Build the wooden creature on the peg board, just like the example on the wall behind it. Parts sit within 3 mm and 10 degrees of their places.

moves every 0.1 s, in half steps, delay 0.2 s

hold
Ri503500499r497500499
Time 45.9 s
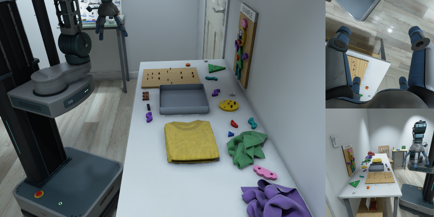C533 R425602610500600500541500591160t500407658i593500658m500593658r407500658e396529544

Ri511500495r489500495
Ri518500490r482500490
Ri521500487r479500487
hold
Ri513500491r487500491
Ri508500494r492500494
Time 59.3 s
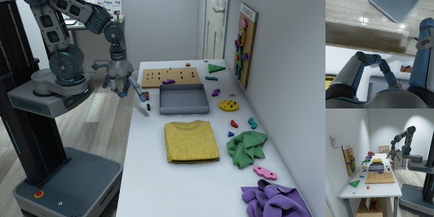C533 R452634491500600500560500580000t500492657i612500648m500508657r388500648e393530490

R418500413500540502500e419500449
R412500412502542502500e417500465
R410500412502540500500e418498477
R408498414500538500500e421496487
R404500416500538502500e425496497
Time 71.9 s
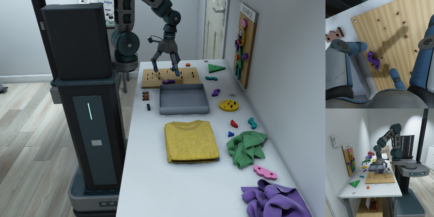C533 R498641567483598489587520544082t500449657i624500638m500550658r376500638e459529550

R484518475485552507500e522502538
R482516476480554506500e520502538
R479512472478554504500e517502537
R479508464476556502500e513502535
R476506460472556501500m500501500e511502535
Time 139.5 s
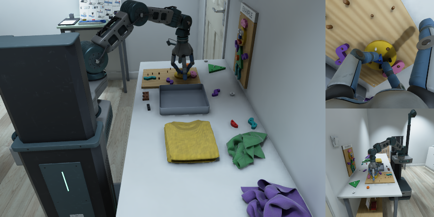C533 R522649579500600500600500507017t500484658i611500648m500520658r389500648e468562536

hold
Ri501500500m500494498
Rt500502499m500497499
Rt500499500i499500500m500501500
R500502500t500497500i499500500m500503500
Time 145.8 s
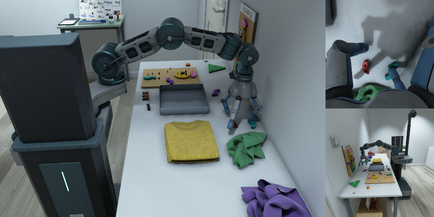C533 R575653478501600500586499450077t500453657i624500638m500549657r376500638e505568485

R466504543m500497500
R468506541m500496500
R471504537
R477504530m500495500
R484504520
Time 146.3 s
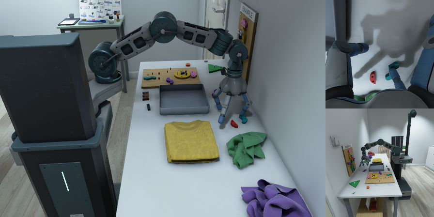C533 R568653487501600500586499450077t500453657i624500638m500550658r376500638e500565490

R489504513m500496500
Rm500496500
hold
hold
R500486500500498502500t500503500m500494500
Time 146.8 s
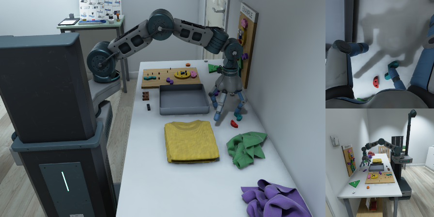C533 R565653491501600500586499450074t500453657i624500638m500546658r376500638e497563493

R500474500500494502500t500512500m500487500
R507468493502478500500m500488500
R515472487502460500500t500512500m500488500
R526480478500444502500t500512500m500488500
R532490475500432500500t500511500m500495500
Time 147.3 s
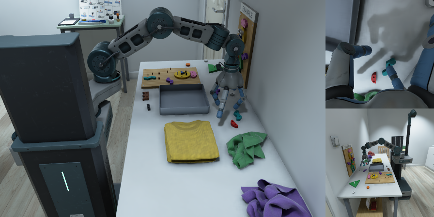C533 R566647490500600500593500464050t500465657i624500638m500534658r376500638e497561492

R532498473500430500500t500505500m500495500
R530502473500434500500t500502500m500499500
R528508477500446500500t500502499i499500501m500493498r501500501
R524512482500458500500t500502500i501500500m500497500r501500500
R513514489500474500500t500503499i500500501m500495498r501500501
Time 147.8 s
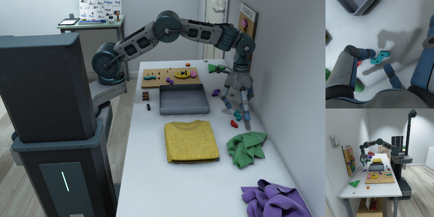C533 R573647483500600500599500517034t500474657i624500638m500527658r376500638e503563487

R506514495500486498500t500499500m500501500r499500499
R502510500t500502499i498500502m500496498r501500501
Rt500498501i500500499m500502501r500500499
Rt500502499i499500501m500497499r502500501
Rt500503499i496500504m500496499r507500505
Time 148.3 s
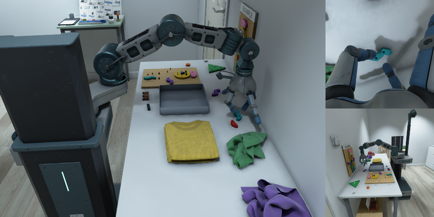C533 R576650481500600500594500534027t500476657i623500639m500522656r377500639e506566485

Ri493500506r505500504
R498504500
R496510502t500498502i504500497m500505502r495500496
R496516502m500505502
R498522502m500505502
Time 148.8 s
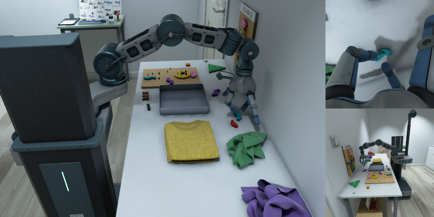C533 R576651482500600500594500534021t500479656i618500644m500519655r381500642e506566485

R500524500r498500499
R500518500r499500499
R500512500
hold
hold
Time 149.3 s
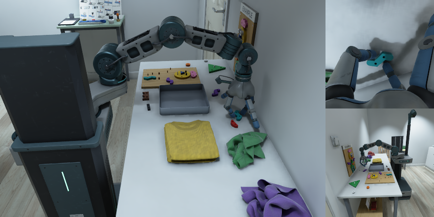C533 R576655482500600500594500534028t500476658i624500638m500523657r376500638e507568485

hold
Rt500506500m500495500
hold
Rt500506500
Rt500506500m500495500
Rt500506500m500495500
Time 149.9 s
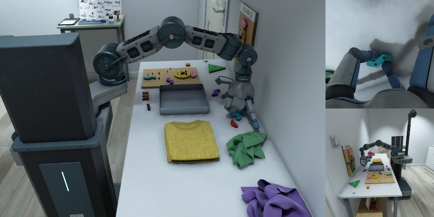C533 R576656482500600500594500534018t500482658i624500638m500519657r376500638e507568485

Rt500506500m500495500
Rt500503498m500496498
Rt500506496i498500502m500490494r503500503
Rt500509493i494500505m500484490r507500506
Ri493500506r507500506
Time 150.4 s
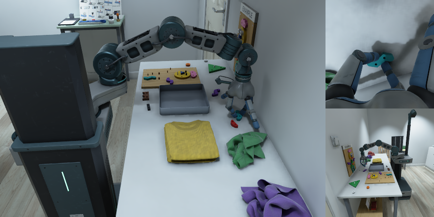C533 R576656482500600500594500534013t500485658i624500638m500518658r376500638e507568485

R500488500t500510495i493500506r507500506
R500470500500502500500i493500505m500485493r507500505
R493450507500506500500i493500505r507500505
R480434520500510500500i493500505r507500505
R460432544500516502500i493500505r507500505
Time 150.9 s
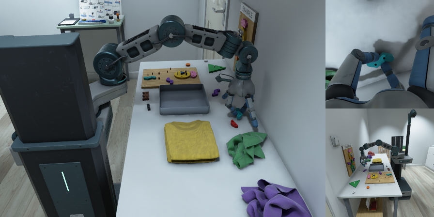C533 R575650482500600500595500532012t500486657i613500647m500517657r387500647e506566486

R438444566500522502500i493500505r507500505
R421462583500526500500e425458557
R412480592500530500500i498500501m500484492r502500501
R410492594498534502500i502500499r498500499
R412498592498536502500
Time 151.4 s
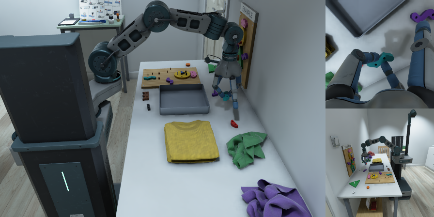C533 R561638497501600501599499515012t500486657i606500652m500517657r394500652e493556494

R412498592500538502500i500500499r500500499
R410498592500540500500i501500499r499500499
R412500592500540500500
R412500594500540502500i496500502r504500502
R412500594500542502500
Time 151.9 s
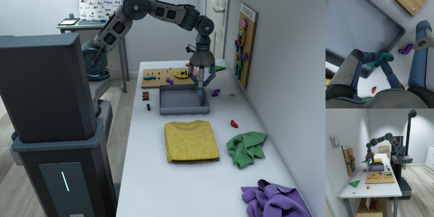C533 R538637522501600500598499480012t500486657i607500651m500516657r393500651e473548508

R412500592500542500500
R410500592500542500500i495500503r505500503
R410498592502540502500
R412500594502538502500
R412500594500538500500
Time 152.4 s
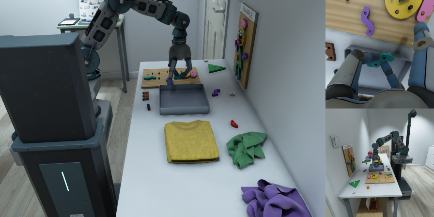C533 R514638546500600500584500445012t500486657i602500654m500516657r398500654e456544518

R410500594500538500500
R410500594500534500500
R414504590500530502500
R418512588500526502500
R432526572502522500500
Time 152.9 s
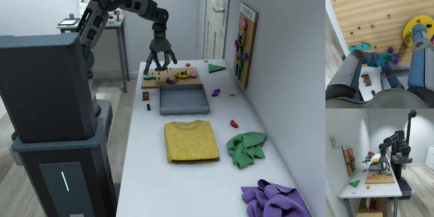C533 R491638571500600500562500421012t500486657i600500655m500516657r400500655e442544527

R451540553502516500500
R472542529502510500500
R489534513500506500500
R496522502
hold
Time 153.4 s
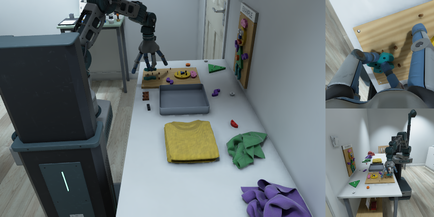C533 R478646585500600500549500413012t500486657i600500655m500516657r400500655e436548535

hold
hold
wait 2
R500502500
R500504502
R500508502
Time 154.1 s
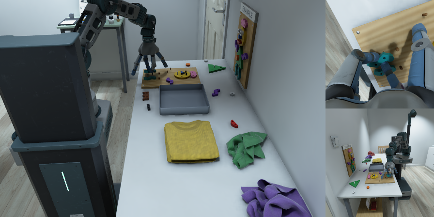C533 R477648585500600500548500412012t500486657i600500655m500516657r400500655e437549536

R500510502
R500512500
R500512500
R500512500
R500510500
